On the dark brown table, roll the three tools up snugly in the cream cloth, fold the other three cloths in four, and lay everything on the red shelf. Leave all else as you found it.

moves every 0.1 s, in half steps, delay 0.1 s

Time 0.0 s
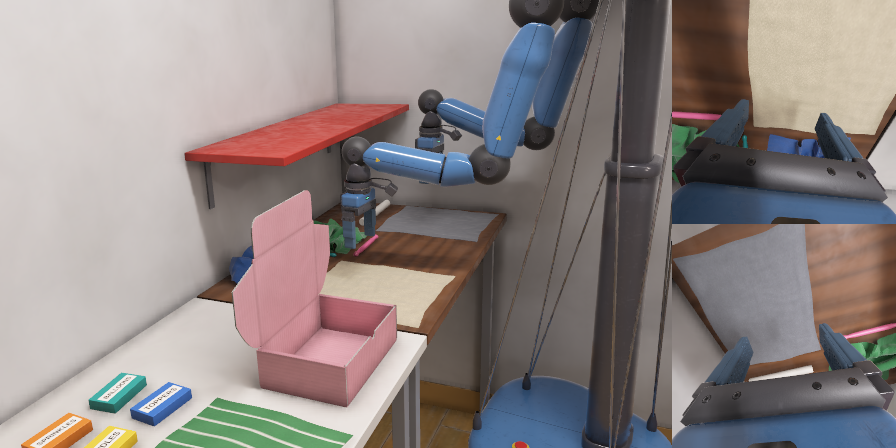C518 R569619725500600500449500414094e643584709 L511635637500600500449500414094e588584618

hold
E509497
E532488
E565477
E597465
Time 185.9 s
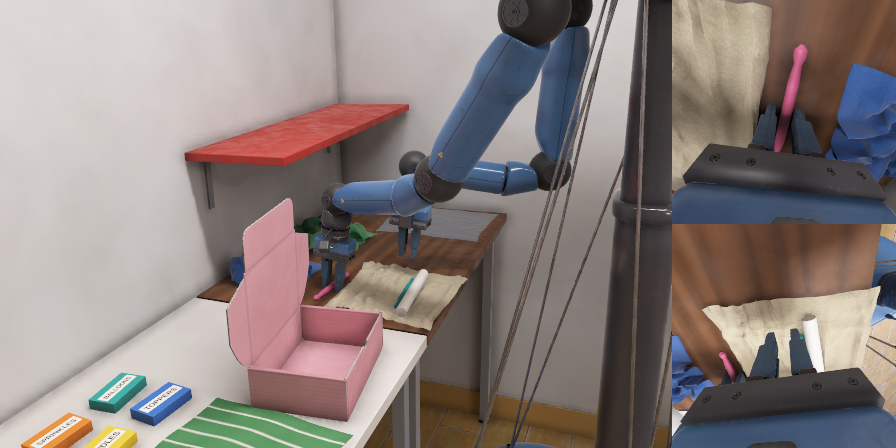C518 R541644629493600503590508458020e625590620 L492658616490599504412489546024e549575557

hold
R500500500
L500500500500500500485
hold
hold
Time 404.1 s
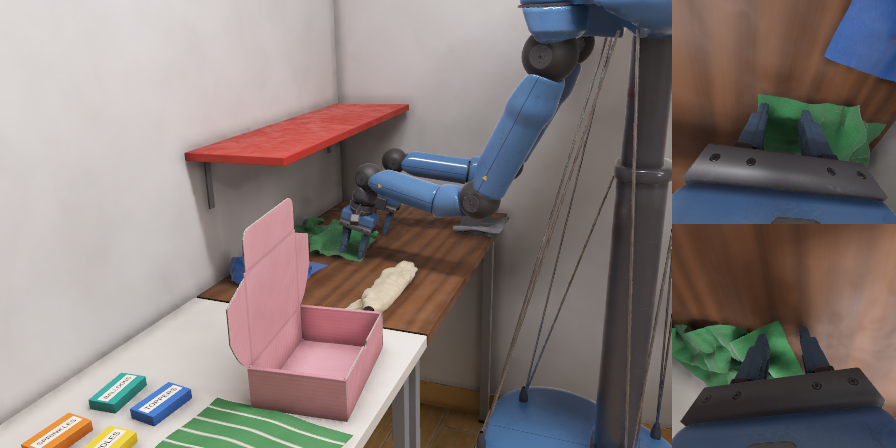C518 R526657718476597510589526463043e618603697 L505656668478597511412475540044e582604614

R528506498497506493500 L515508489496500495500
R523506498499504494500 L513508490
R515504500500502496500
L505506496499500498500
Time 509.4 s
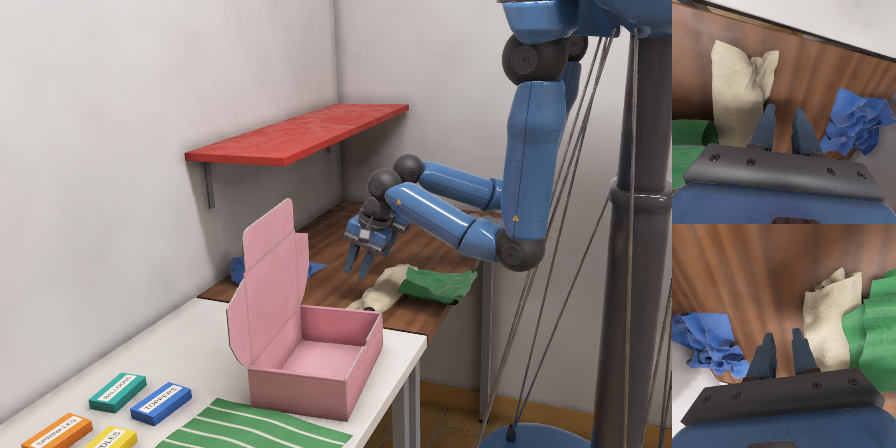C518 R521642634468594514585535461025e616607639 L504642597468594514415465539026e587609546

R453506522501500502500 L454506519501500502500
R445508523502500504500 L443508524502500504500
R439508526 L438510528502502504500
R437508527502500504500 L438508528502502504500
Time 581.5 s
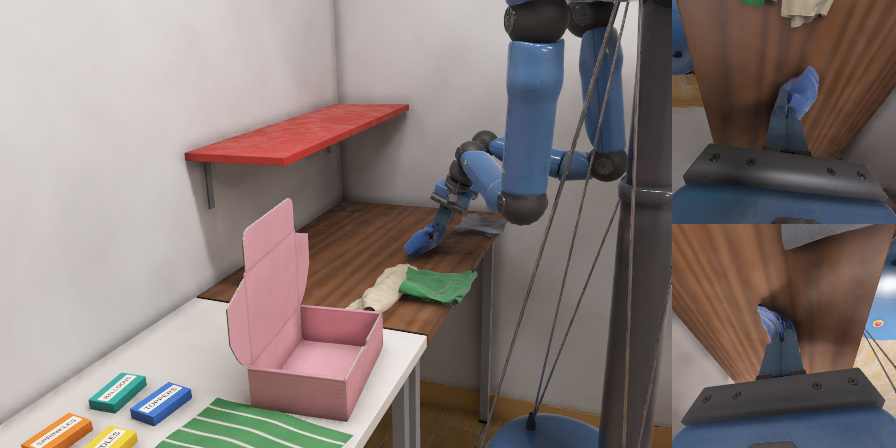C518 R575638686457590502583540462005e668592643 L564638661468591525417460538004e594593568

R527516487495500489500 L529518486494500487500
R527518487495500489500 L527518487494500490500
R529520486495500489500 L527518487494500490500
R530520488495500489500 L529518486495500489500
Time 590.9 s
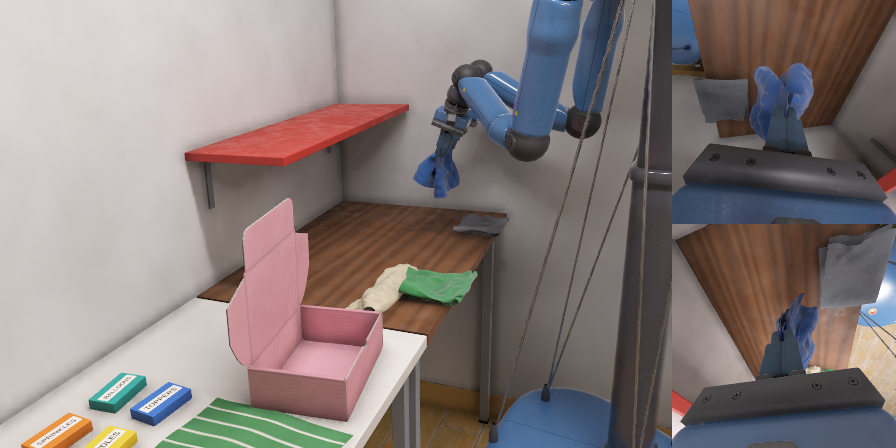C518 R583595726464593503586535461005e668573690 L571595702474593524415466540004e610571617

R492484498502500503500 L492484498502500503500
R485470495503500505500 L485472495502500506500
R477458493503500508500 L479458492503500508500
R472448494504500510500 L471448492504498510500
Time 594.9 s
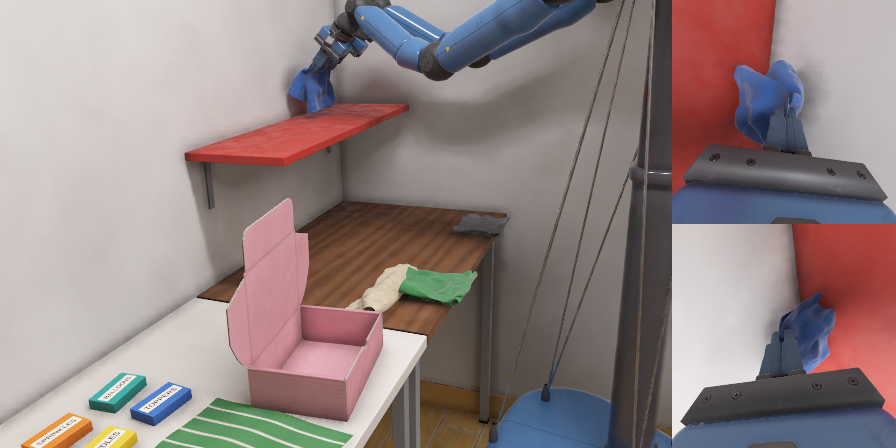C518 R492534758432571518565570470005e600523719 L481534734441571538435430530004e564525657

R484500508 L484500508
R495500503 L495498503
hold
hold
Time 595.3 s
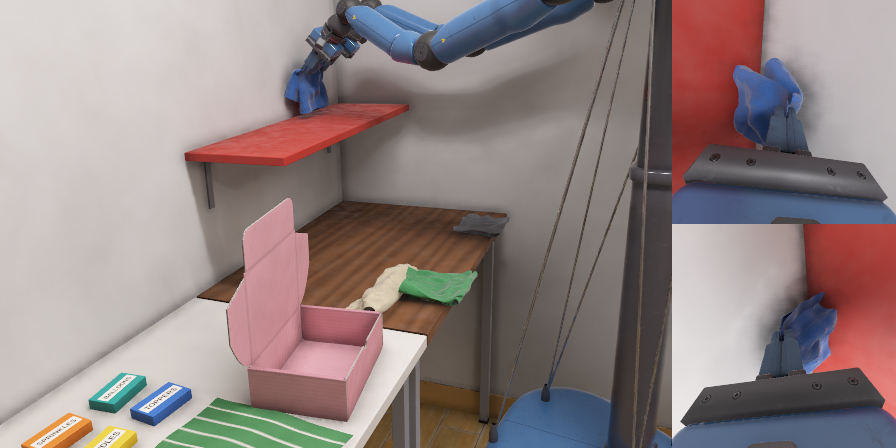C518 R487534761432571518565570470005e597516720 L476535736441571538435430530004e561519658

hold
hold
L500500500
hold
hold
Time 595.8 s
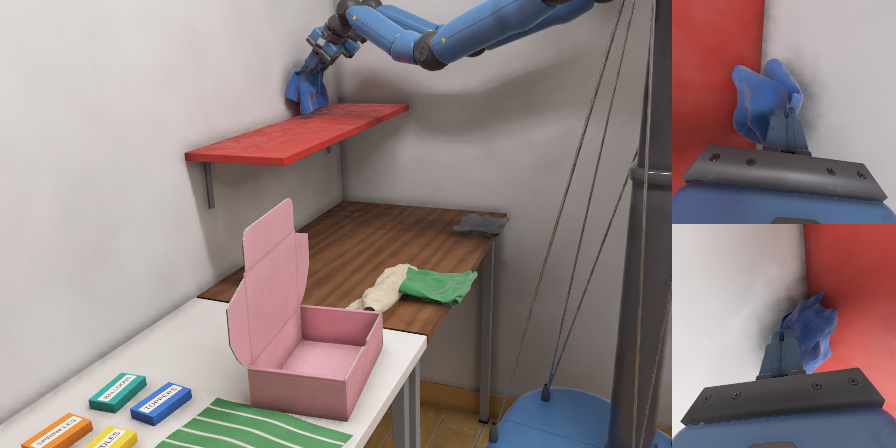C518 R487534761432571518565570470005e597516720 L476535736441571538435430530004e561520658

hold
R502504499 L502502499501500497500
R502510499499500498500 L502510499
R502518499 L503520498
R506524498 L506526498
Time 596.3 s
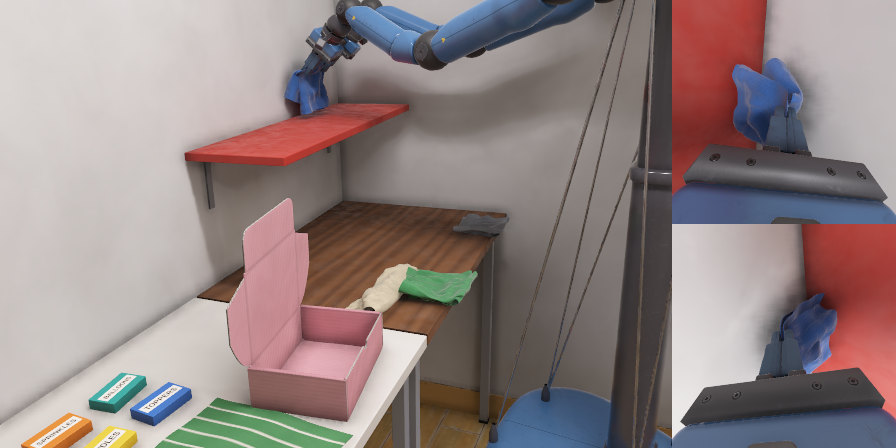C518 R488536761432572517566569470005e597517720 L476535736442572538434431530004e561519658

R512528497501500497500 L511526495499500498500
R517524494 L516522492
R526518488499500498500 L526518488499500498500
R532516484 L534516486499500498500
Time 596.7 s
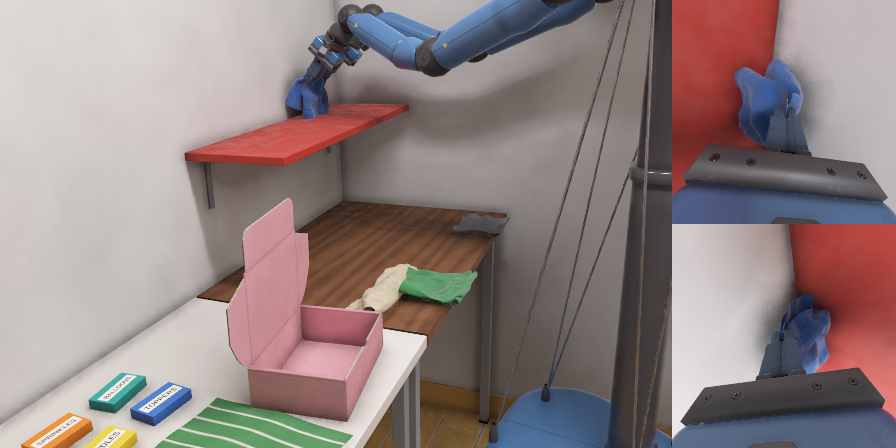C518 R490541760433573517567568470005e599521719 L478541735443573538433432530004e563524657

R535512485498500497500 L535514485498500497500
R535514485 L534514483498500497500
R532516484498500494500 L532516484497500495500
R531518485497500492500 L531518485497500492500
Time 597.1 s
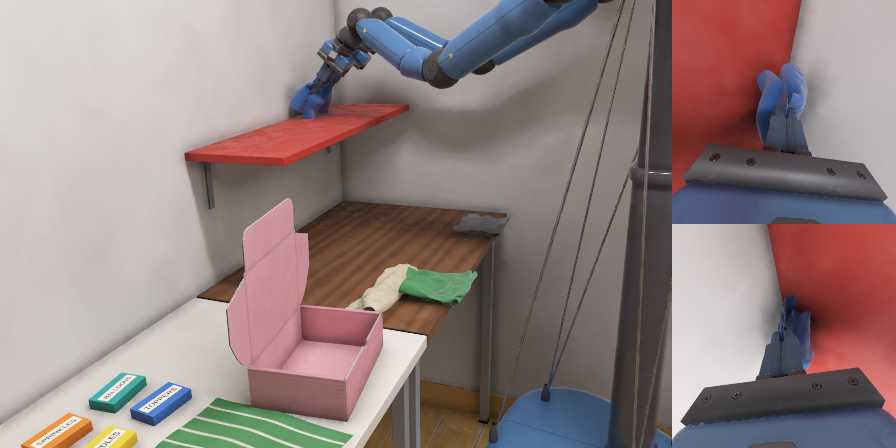C518 R498545756435574516568566469005e605532717 L487545732445575537432434531004e568533654

R527516487496500493500 L527516487498500494500
R524516489497500495500 L524516489497500495500
R516512492 L516512492
R510506496499500498500 L511504495499500498500
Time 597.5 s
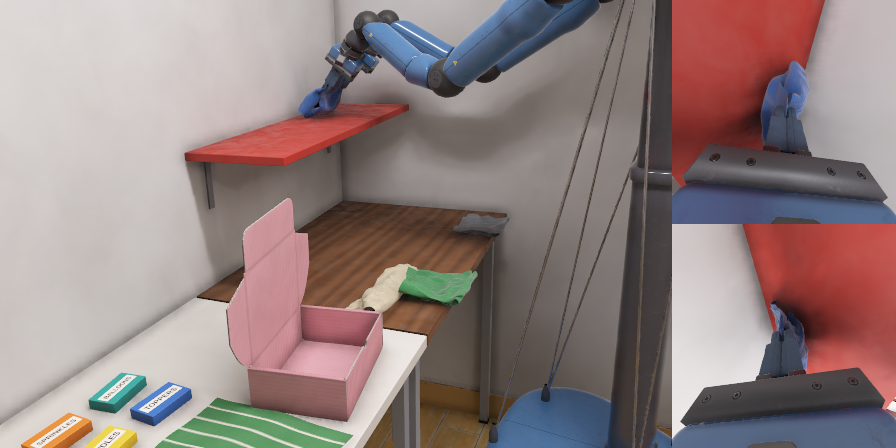C518 R503548754439578515571562468005e607535716 L492549729448578535429437532004e570536652

R505502497
L502500499
hold
hold
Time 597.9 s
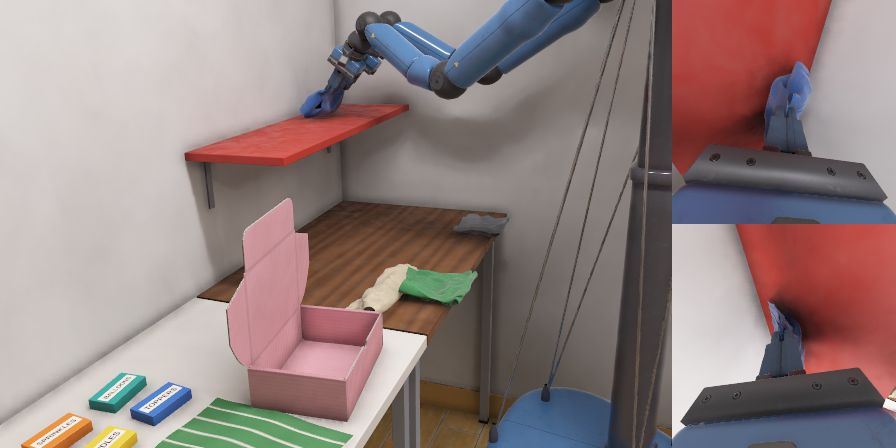C518 R504549753439578514572562467005e607536716 L493549729448578535428438533004e570537652

hold
R504502500501500497500 L503502498499500498500
R508504497 L508506497
R515510493498500497500 L515510493500500496500
R521516492497500495500 L521516492498500494500
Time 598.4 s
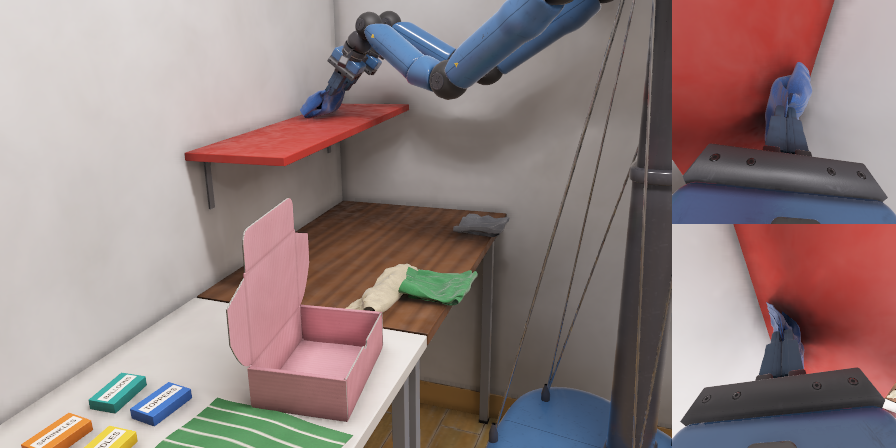C518 R505550753440579514572561467005e608537715 L494551728449579535428439533004e571538652

R527520490497500492500 L526520488496500493500
R530524488496500490500 L530522488495500492500
R529524486496500490500 L530524488496500490500
R529524486495500492500 L529526486496500490500
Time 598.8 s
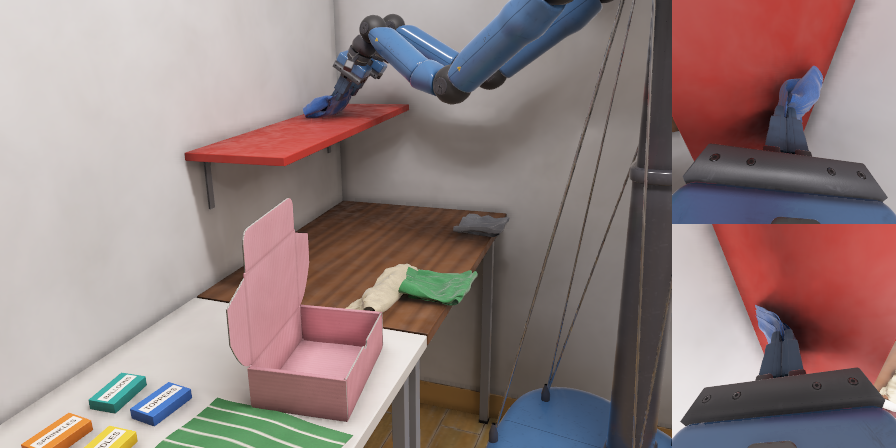C518 R511555751444582512575556466005e610540715 L499554726453582533425444534004e573540651

R529526486495500492500 L527524487496500490500
R529524486496500490500 L527524487496500490500
R529526486495500489500 L529524486496500490500
R527524487496500490500 L529524486496500490500
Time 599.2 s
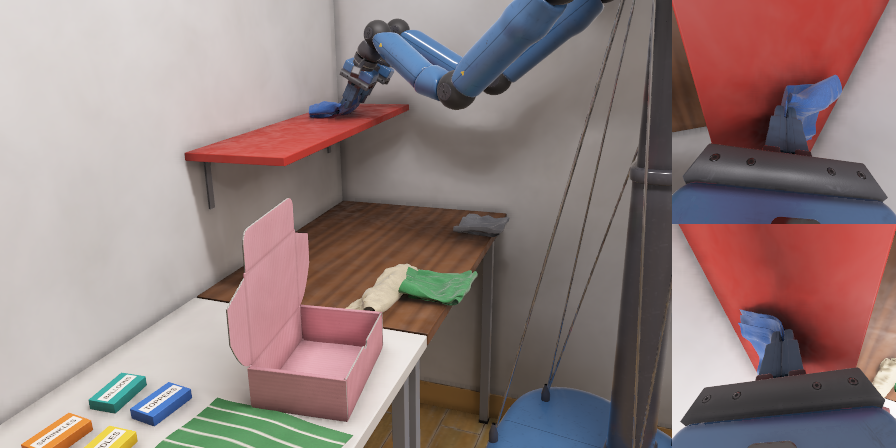C518 R518561747451586509579549464005e613544713 L506561723460587530421451536004e575544648

R526522488496500490500 L527522487495500492500
R524518489497500492500 L524518489496500493500
R516510492497500495500 L516512492497500495500
R511508495 L511508495498500497500
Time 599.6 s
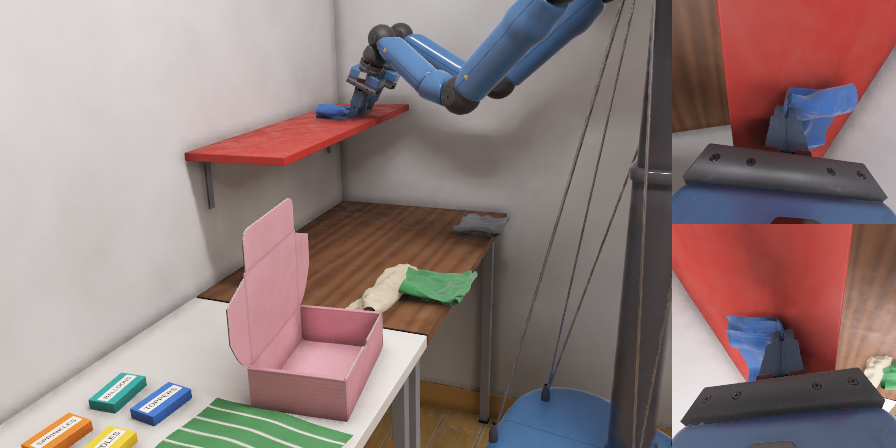C518 R522565745455589507582544463005e615546712 L511565721465589528418456537004e577546647

R506506498498500497500
hold
hold
R502500499501500497510 L502500499501500497511
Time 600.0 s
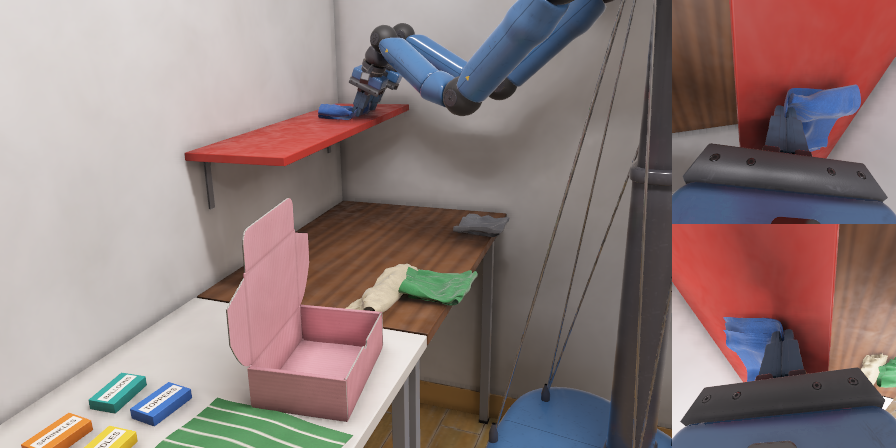C518 R524565744456590506582543462005e616547712 L513565720465590527418457538004e578547647

R503494498502500499523 L503494498501500497524
R503492498500500500500 L503492498
R503492498499500498535 L503490498500500500531
R504488500 L504488500
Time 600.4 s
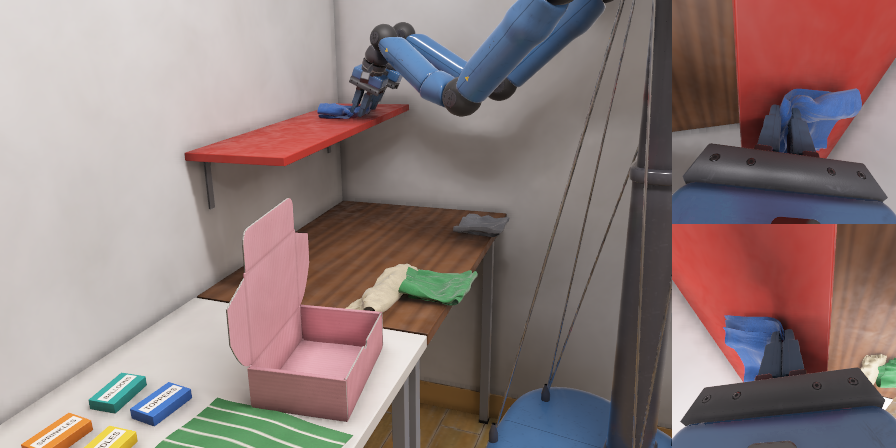C518 R525564744457590507582542462019e616547712 L513564720466590527418458538029e578547647

R506486498500500500521 L504488500500500500510
R505486497 L503486498
R505486497 L505486497
R505482497 L505482497
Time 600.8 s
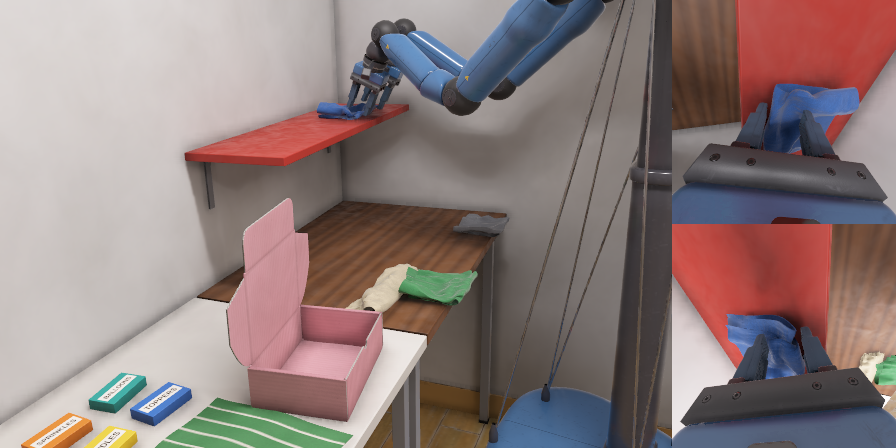C518 R526562744457590507583542462047e616547712 L514562719466590527418458538047e577547647

R505478497 L505478497
R507472496501500502500 L507472496
R510466496502500503500 L510466496502500503500
R510462496502500506500 L511462495502500506500
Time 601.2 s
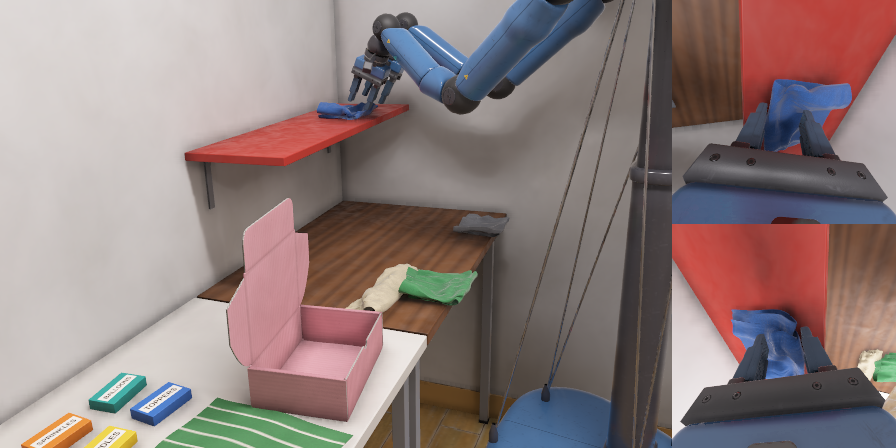C518 R527557743456590507582543463047e615546712 L515557719466590528418458538047e577546648

R511458495503500508500 L511458495503500508500
R511460495503500508500 L511458495504500510500
R510466494504500507500 L510466494503500508500
R507480496503500505500 L507482496502500503500
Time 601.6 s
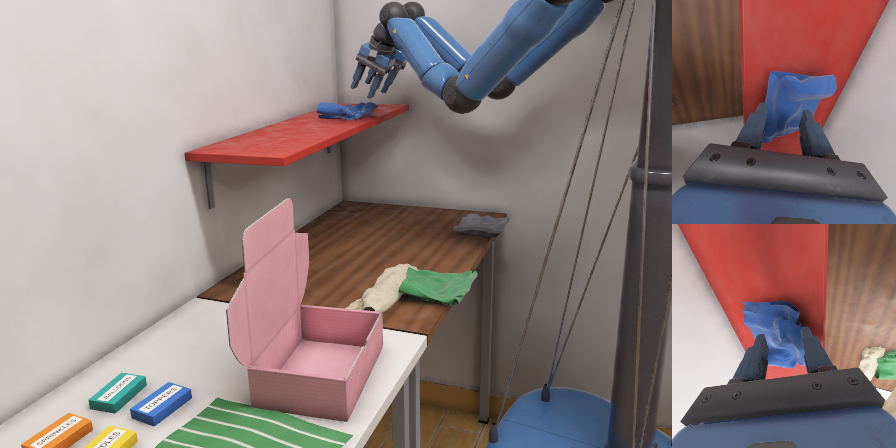C518 R529547742451587509579549464047e615546712 L518547718460587530421451536047e579546649

hold
R498500501 L498500501
hold
hold
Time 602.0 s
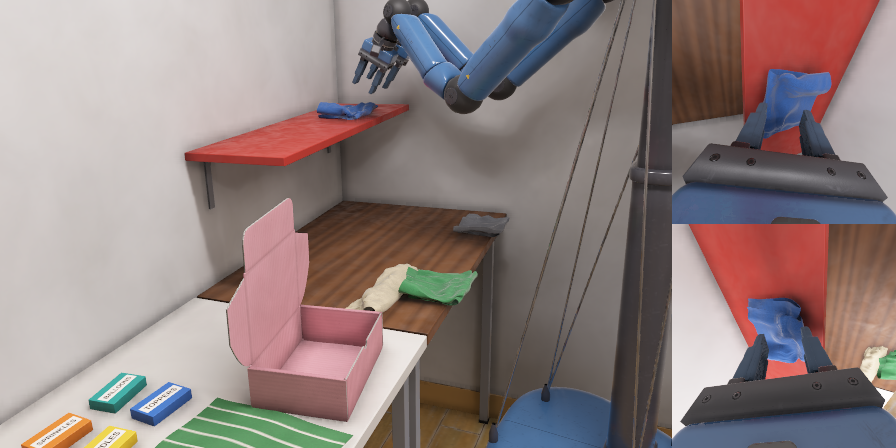C518 R530546742450586510579550464047e616547712 L518546717460586531421450536047e579546649

hold
hold
L503498501
hold
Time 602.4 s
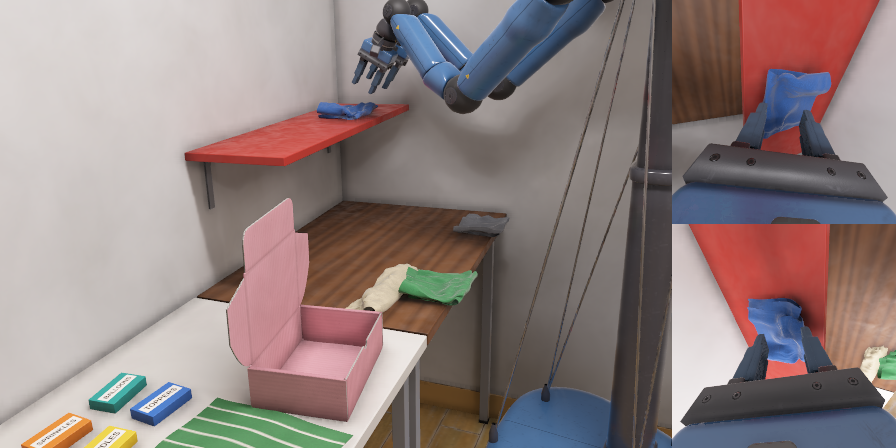C518 R530546742450586510579550464047e616547712 L518546717460586530421450536047e579546649

hold
hold
R494502502500500500496
R489504505499500498485
R478510507498500497500
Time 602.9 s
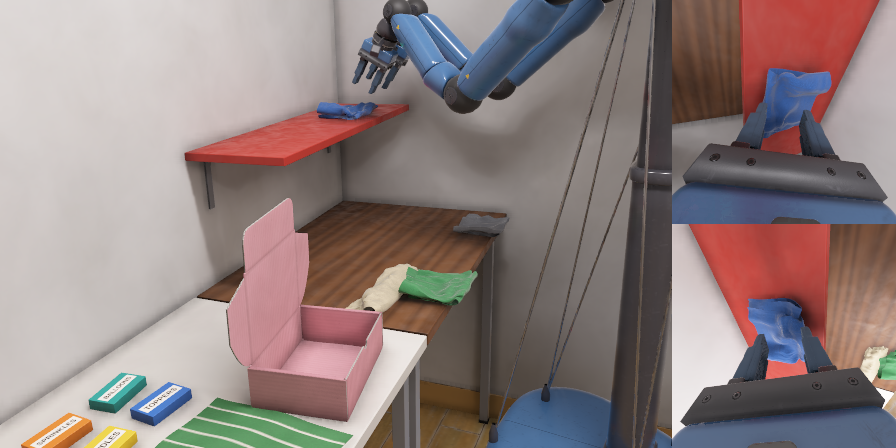C518 R529546742450586510579550464047e615546712 L518546718460586530421450536047e579546649

R470514509498500497469
R469520508498500497500
R475528506500500496471
R484534501
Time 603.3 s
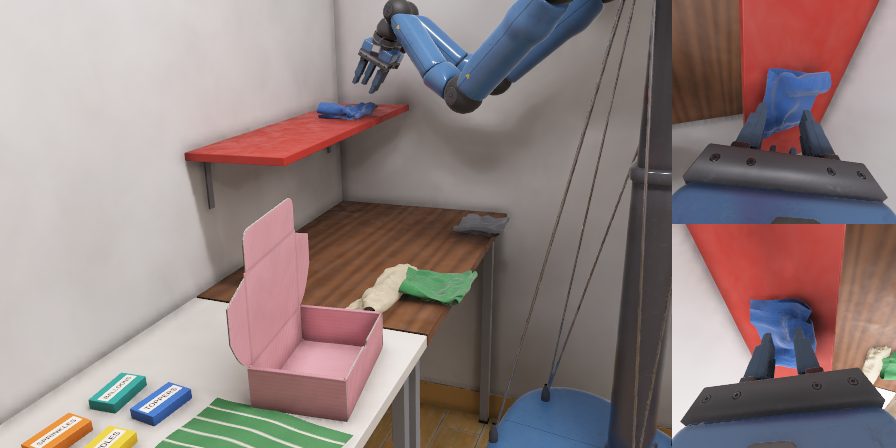C518 R523550744452588508580547463022e612543713 L518546718460586530421450536047e579546649

R495536496499500498493
R503536493
R507530493
R509524492 L502498499
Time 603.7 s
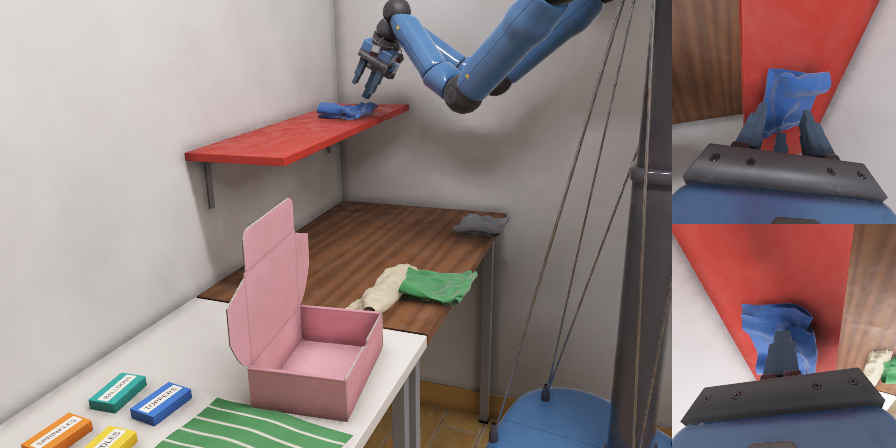C518 R521558743454588508581545463000e614545712 L518546718460586530421450536047e579546649

R510516494
R511510495
R513510494
R511508495
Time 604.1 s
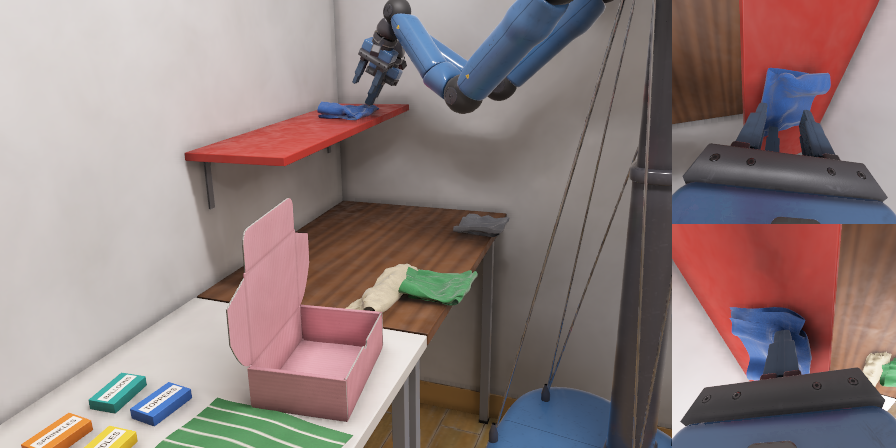C518 R524562742454588508581546463000e617548711 L518546717460586530421450536047e579546649

R508508495
R508508495
R508508497
R506506498
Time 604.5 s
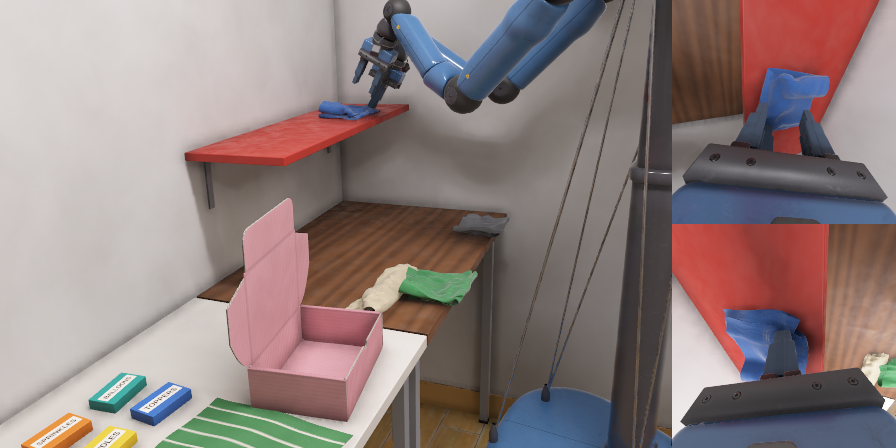C518 R525564741454588508581546463000e618549710 L518546717460586530421450536047e579546649

R505504497
R503504498
hold
hold
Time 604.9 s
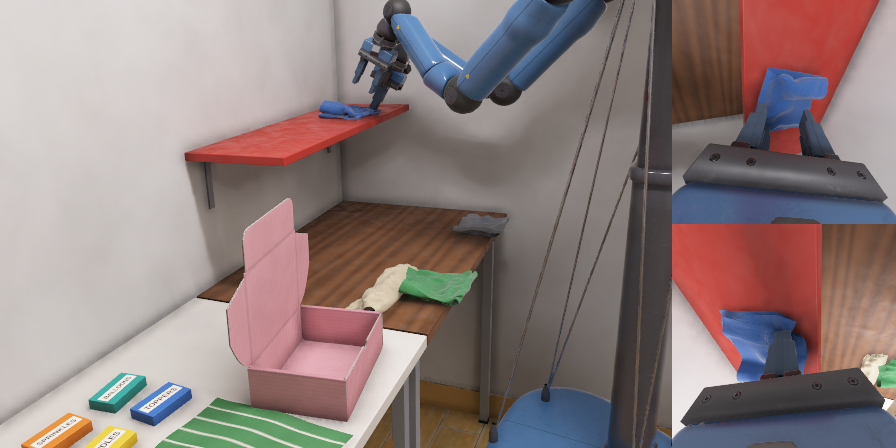C518 R526565741454588508581546463000e619551709 L518546717460586530421450536047e579546649

R502498499
R503488498
R504476500500500500519
R508460502501500502500
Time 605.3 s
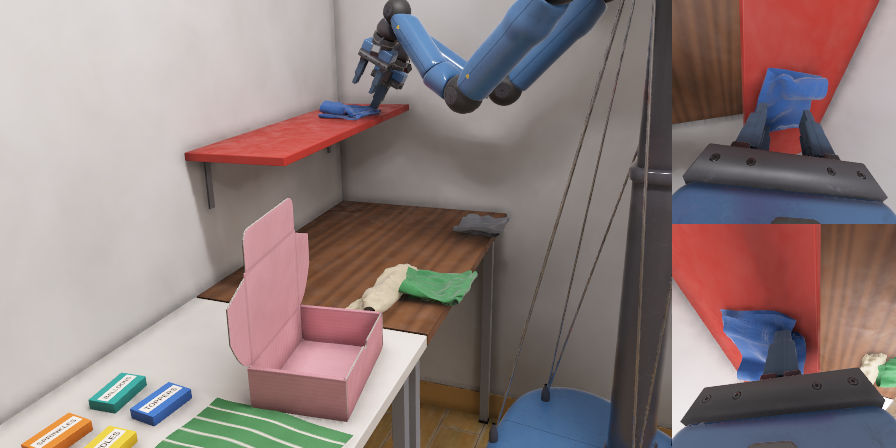C518 R527563741454588508581546463000e619550710 L518546718460586530421450536047e579546649

R511448502502500503538
R513444501502500503500
R513444501502500503530
R510452501500500504500
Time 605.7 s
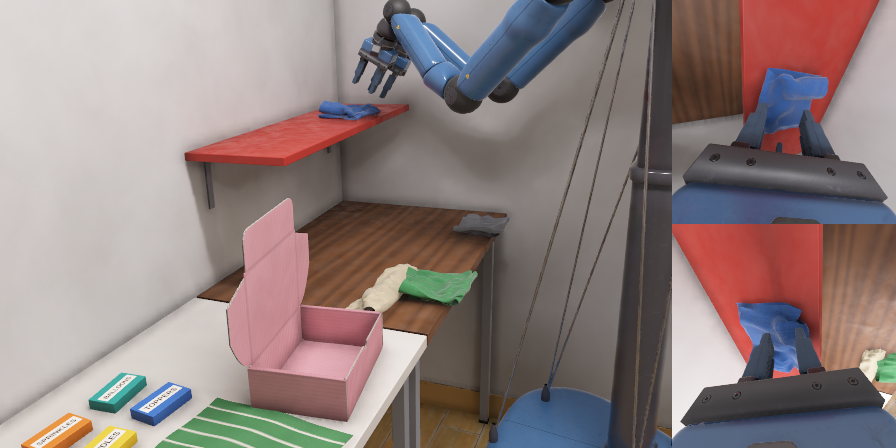C518 R529552741452587509580548464039e617549711 L518546717460586530421450536047e579546649

R507464500500500504500
R504480500
hold
R500500500
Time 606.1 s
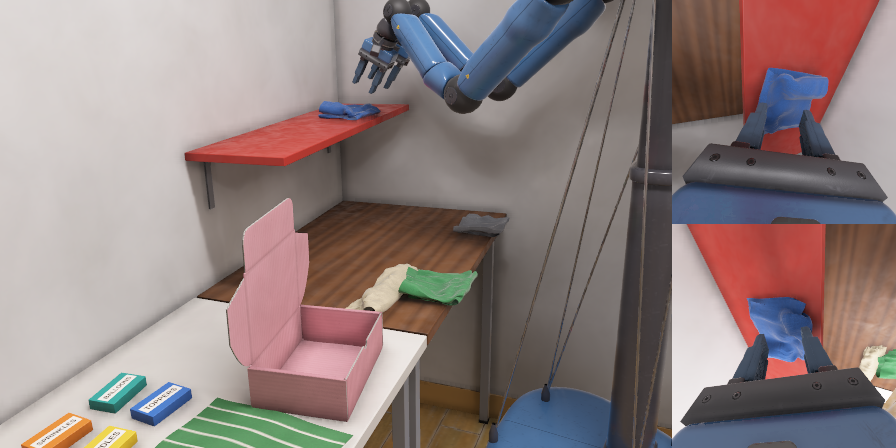C518 R531546741450586509579550464047e616547712 L518546717460586530421450536047e579546649

hold
R502500499 L502500499
R510500496503502501500 L510500496501500502500
R520502494 L521502492502500503500
R536506489507502503500 L538506485505502504500
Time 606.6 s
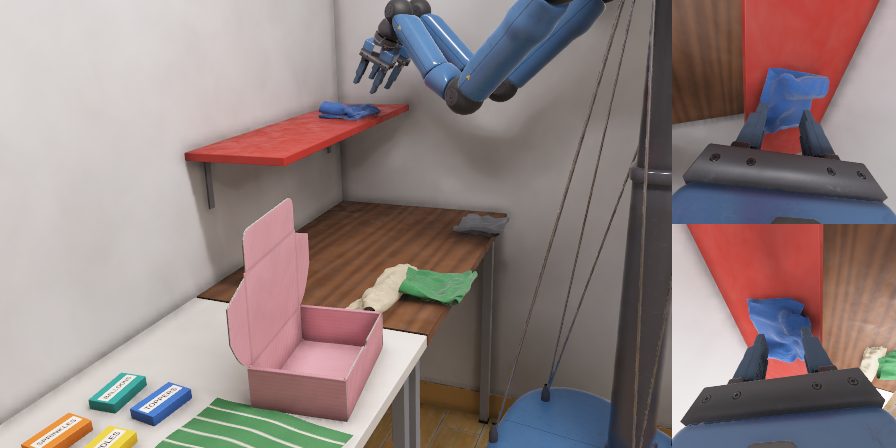C518 R532546741450586511578551464047e617548711 L520546717459586531422449536047e579546649

R551512484510504505500 L554510480508504505503
R564518481510506505500 L566518477509504506500
R568524480512506504503 L570526476509504506500
R564534485513506501500 L566534481509504504500
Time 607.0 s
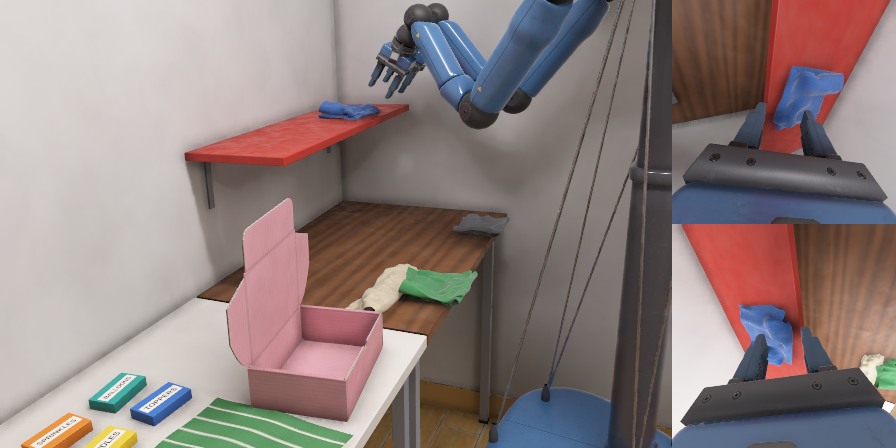C518 R543550737447583519575556465047e625556707 L532550713456582537425444535050e587555643

R560542490511506498500 L561540485508504497500
R558554494507508493500 L556552491506506494500
R554562496508508490500 L552564493505506492500
R553568497507506488500 L551570494504506491503
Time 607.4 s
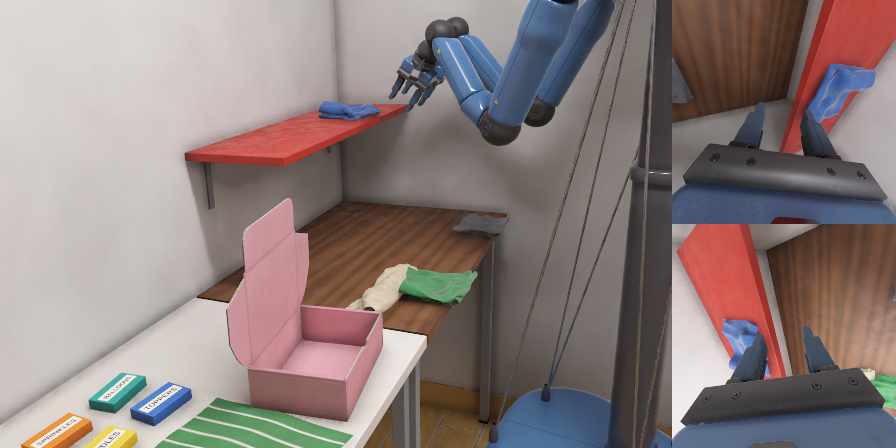C518 R557560735451582528575557465050e639565700 L545560710459580543425443534050e597564632

R553570497507506488503 L552568495505506490504
R554568499505506490500 L553566497505504490500
R554566499502506489500 L554566496502504489505
R555566500501504487500 L553566497501504487500
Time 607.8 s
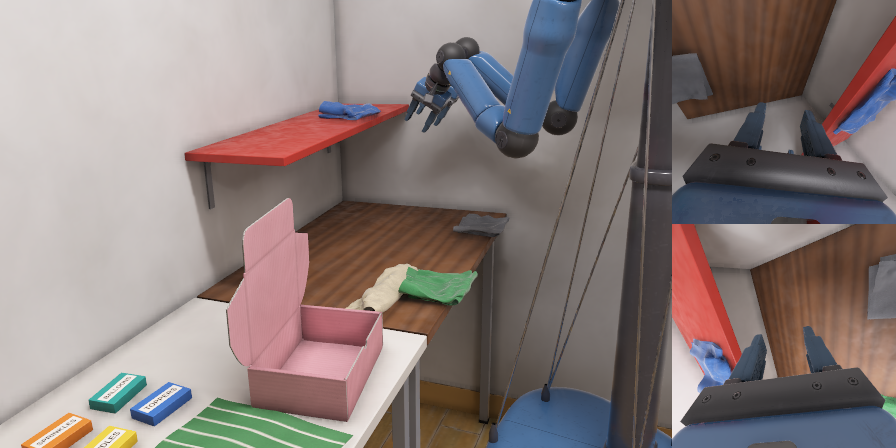C518 R570577735460585534578551464053e657571693 L558577709468582547422449536055e606570619

R554566503501504487500 L552566500501504487500
R553566504502504489500 L550566501501504487500
R552566503503504486503 L552566500501504487500
R552566500501504487500 L551564498502504489500
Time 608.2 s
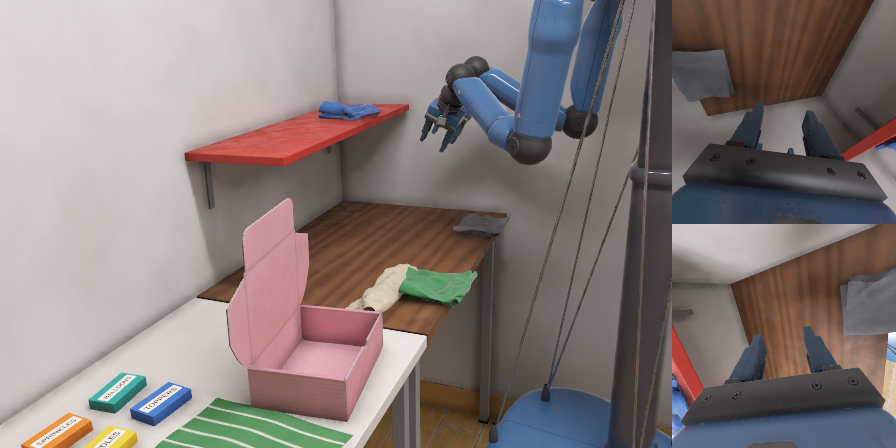C518 R582592735470588536582544463053e668573689 L570592709477584549418456537055e611572611

R551566498502504489504 L551566498502504489503
R550566497504502491500 L550566497504502491500
R548566498505502492500 L547566496505502492500
R548566498505502492500 L547568496505504492500
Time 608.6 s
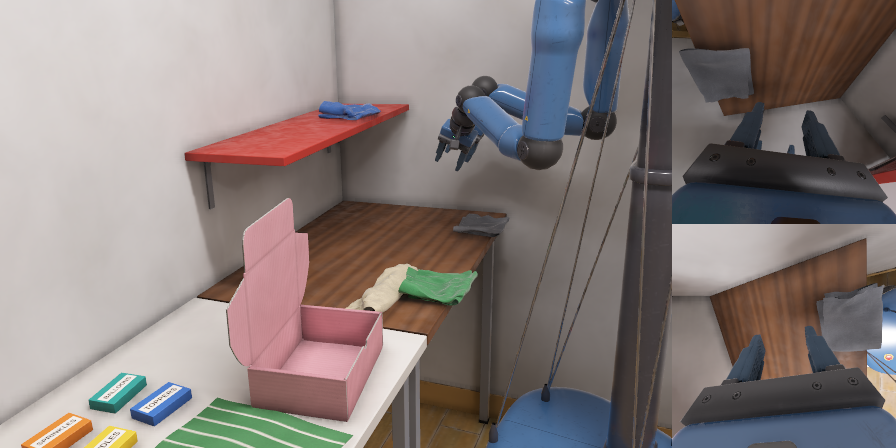C518 R593607735477589539584539462057e680573685 L581607708484584551416461538058e614573603

R544566495503502493500 L547566496504504491500
R540560496503504493500 L542560495503502493500
R536552496503502493500 L534552497503502493500
R526536495 L524536497
